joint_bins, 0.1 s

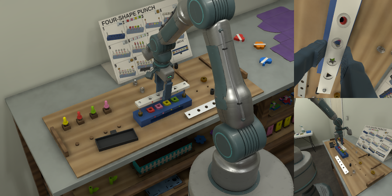R joints 11 22 118 0 35 89, 503 -89 110, 8 -1 -100, 98 -16 8, 33. Torso joints 191. Base. Camera -482 761 1174, 60 -47 -65, -64 -77 -4

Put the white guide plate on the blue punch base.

127 128 128 128 128 129 67 128 128 128 128
